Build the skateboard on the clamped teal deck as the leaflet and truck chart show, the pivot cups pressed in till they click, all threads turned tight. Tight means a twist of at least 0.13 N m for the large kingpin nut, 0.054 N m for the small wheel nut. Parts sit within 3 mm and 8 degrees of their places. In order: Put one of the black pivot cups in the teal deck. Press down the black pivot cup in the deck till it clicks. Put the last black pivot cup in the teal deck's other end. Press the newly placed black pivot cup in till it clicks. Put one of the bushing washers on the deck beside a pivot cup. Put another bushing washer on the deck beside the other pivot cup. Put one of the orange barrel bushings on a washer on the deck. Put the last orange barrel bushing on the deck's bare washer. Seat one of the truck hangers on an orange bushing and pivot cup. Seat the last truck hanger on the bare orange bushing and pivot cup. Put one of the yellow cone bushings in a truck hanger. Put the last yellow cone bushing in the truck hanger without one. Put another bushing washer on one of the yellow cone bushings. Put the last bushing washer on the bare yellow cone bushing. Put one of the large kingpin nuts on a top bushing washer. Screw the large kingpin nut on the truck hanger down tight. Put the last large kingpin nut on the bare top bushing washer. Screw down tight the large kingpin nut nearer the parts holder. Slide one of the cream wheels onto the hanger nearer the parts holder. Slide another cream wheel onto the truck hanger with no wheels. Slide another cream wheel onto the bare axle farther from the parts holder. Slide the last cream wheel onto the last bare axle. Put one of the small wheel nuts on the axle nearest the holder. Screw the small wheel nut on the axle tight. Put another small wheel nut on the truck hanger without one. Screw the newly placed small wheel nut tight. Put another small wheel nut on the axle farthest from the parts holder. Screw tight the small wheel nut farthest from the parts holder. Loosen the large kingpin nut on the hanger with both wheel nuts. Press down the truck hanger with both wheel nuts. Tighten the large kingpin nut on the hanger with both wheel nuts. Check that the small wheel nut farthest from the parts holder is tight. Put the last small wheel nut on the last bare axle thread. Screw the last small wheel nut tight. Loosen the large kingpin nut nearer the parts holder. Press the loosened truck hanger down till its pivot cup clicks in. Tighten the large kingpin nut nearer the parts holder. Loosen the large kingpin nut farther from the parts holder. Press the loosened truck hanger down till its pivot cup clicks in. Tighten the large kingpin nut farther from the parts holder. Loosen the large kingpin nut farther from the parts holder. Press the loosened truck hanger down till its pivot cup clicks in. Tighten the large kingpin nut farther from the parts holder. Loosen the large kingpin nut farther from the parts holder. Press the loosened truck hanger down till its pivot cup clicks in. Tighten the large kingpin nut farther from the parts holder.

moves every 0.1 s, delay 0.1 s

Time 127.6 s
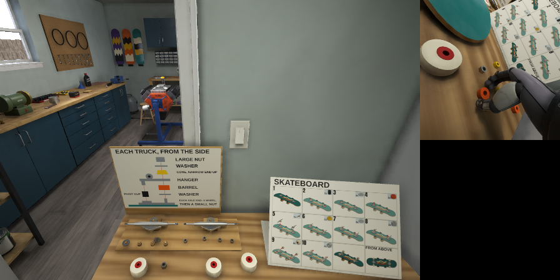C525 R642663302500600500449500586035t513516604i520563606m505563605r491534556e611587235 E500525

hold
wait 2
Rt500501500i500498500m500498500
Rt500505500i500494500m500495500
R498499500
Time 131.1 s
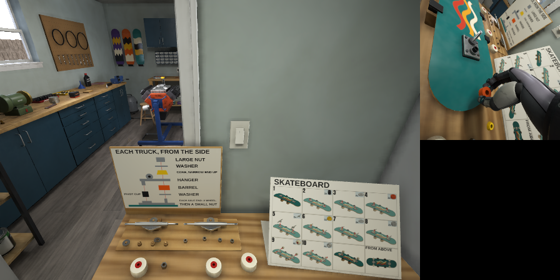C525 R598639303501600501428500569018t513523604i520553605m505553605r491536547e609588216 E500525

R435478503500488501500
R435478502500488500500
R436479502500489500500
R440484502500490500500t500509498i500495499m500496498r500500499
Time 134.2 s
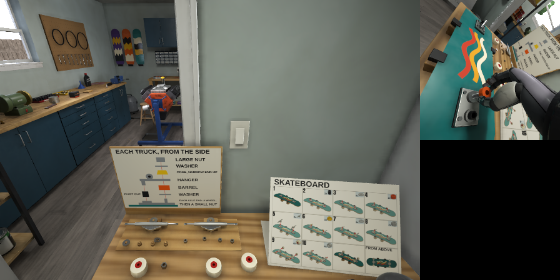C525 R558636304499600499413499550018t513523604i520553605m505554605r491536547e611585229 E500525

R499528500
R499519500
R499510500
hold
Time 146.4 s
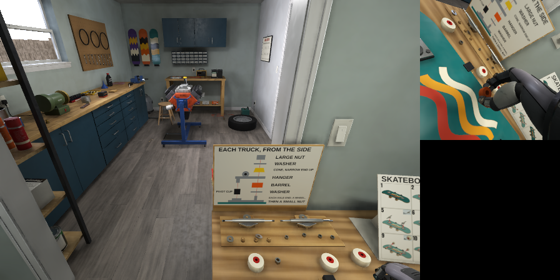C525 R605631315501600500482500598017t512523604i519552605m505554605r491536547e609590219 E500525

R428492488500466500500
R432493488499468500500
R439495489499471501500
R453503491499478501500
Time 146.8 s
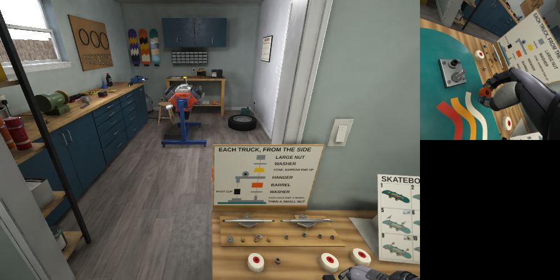C525 R582629311501600501446500584017t512523604i519552605m505554605r491536547e609590220 E500525

R467511494500485501500
R481512497500491500500
R491507499500496500500
hold
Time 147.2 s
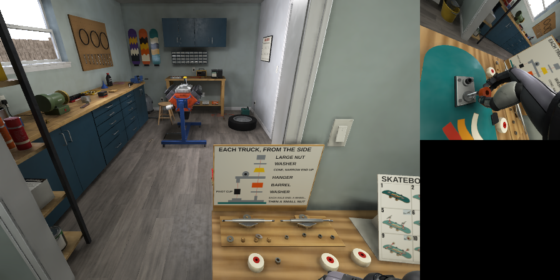C525 R569631308501600501429500571017t512523604i519552605m505554605r491536547e610589223 E500525

hold
R499500500
hold
R499501500
R500504500
R500505500499500500500
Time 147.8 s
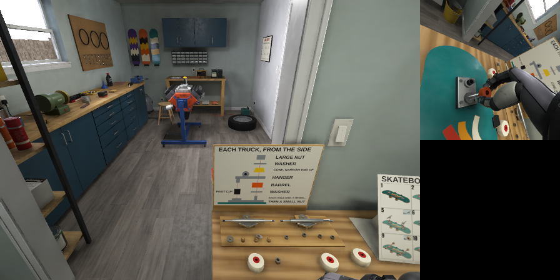C525 R568632308500600501429500570017t512523604i519552605m505554605r491536547e610589224 E500525

R500506500
R499504500
R499503500
hold
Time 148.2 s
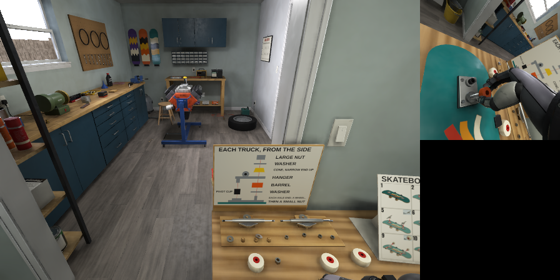C525 R568634308500600500429500570017t512523604i519552605m505554605r491536547e610589224 E500525

hold
hold
R499500501501500500500
R499501501
R499502500
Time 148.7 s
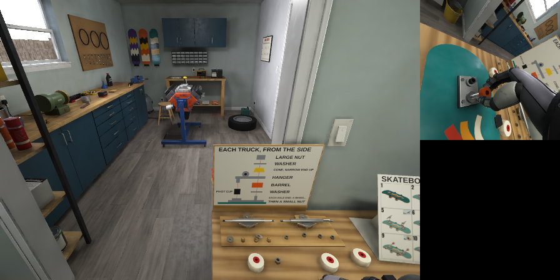C525 R568634308500600500429500570017t512523604i519552605m505554605r491536547e610589224 E500525

R499503500
hold
hold
hold
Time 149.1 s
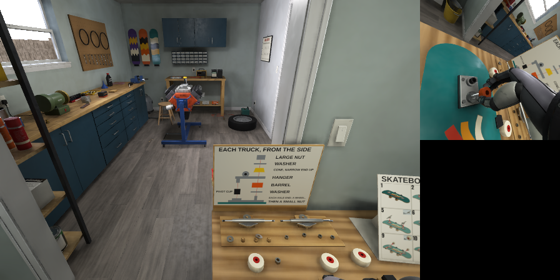C525 R568635308500600501429500570017t512523604i519552605m505554605r491536547e610589224 E500525

hold
R499509500
R499519500
R499527500
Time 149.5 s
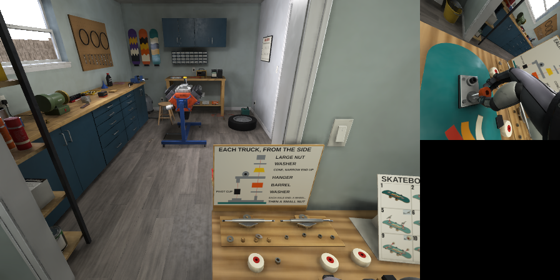C525 R568636308500600501429500570017t512523604i519552605m505554605r491536547e610589224 E500525

R499528500
R499520500
hold
hold
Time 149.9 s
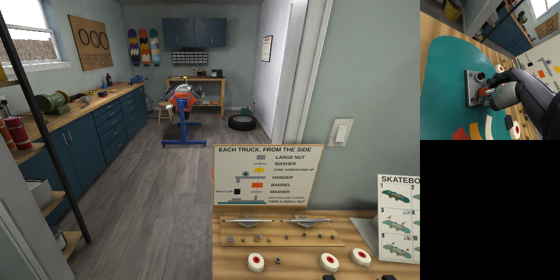C525 R568645308500600501429500570017t512523604i519552605m505554605r491536547e610588225 E500525

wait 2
Rt500505499i500497499m500497499
Rt501500500i500499500m500499500
Rt500498500i500502500m500502500
Rt500498500i500503500m500503500
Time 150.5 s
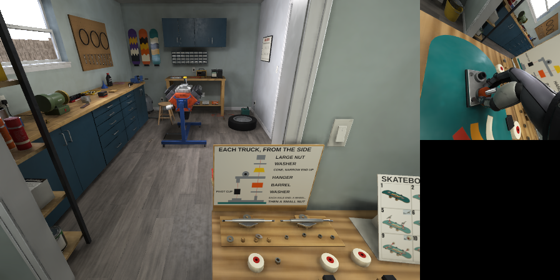C525 R568645308500600501429500570019t513522604i520553605m505554605r491536547e610588225 E500525

Rt500497500i500504500m500504500
Rt500494500i500508500m500507500r500499502
Rt500495500r500499504
Ri500506500r500498505
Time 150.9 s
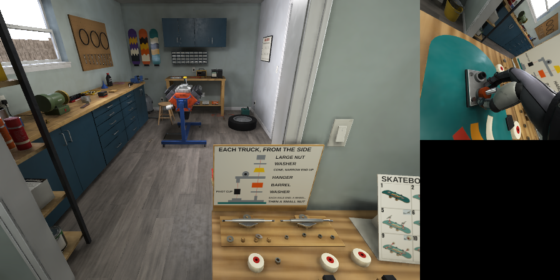C525 R568645308500600501429500570029t513518604i520559605m505560605r491535548e610588225 E500525

Rm500502500r500499505
Rr500499504
R499492500
R499477500r500500502
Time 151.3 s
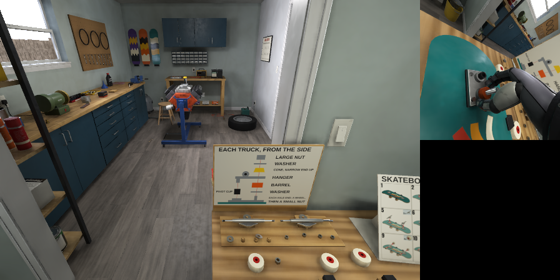C525 R568645308500600501429500570035t512516604i520563605m505563605r491534554e610588225 E500525

R499463500
R499455500
R499461500
R499476500
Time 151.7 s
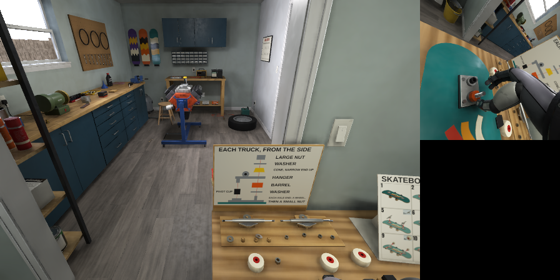C525 R568634308500600501429500570035t512516604i520563605m505563605r491534555e610589224 E500525

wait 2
R499499500
hold
R497499504500501500500t500495500i500505500m500505500
R491501522500506500500t500487500i500513500m500513500
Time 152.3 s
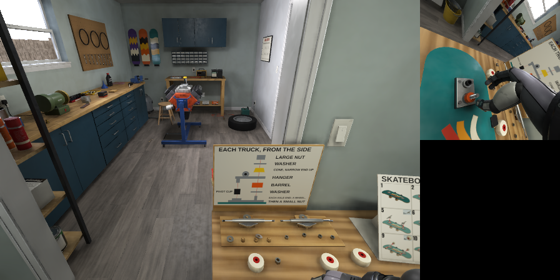C525 R568629308500600501429500570035t512516604i520563605m505563605r491534555e610589224 E500525

R484503543500511500500t500482500i500518500m500518500
R479508559500515500500
R477511566500517500500
R476514567500517500500
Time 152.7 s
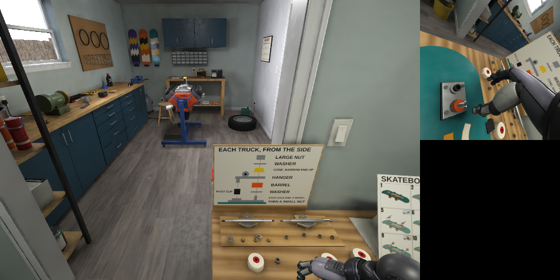C525 R565630319500600500436500577067t512500605i520579605m505579605r491534555e611584235 E500525

R476515567501517500500
R475516566501517500500
R476516566501517500500e471490567
R476516566501517500500e466496564
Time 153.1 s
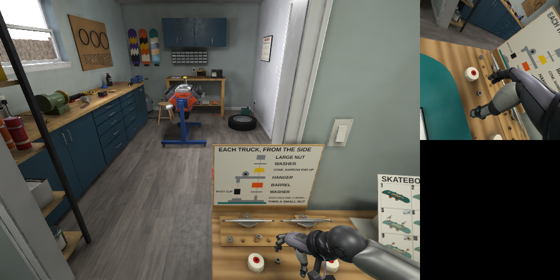C525 R557635341500600500452501588072t512497604i520581605m505582605r491534555e606577259 E500525

R476516566501517500500e460500562
R475516566501518500500e455503558
R475516566501518500500e449507555
R476516566501518500500e443513552
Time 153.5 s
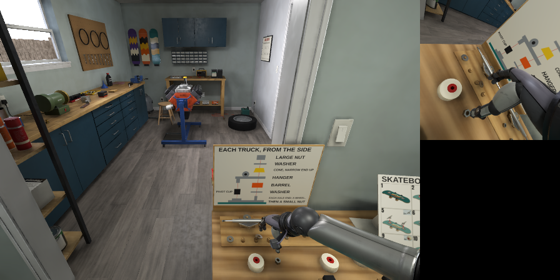C525 R549641362500600499470501595072t512497604i520581605m505582605r491534555e594576279 E500525

R477516565501517500500e437519548
R478515560501515500500
R480514555502514499500
R484511543502511499500
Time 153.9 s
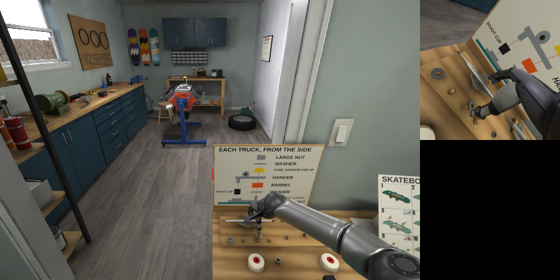C525 R542647384500600499488501599072t512497604i520581605m505582605r491534555e574581295 E500525

R490507526502508500500
R495503511501504500500
hold
hold
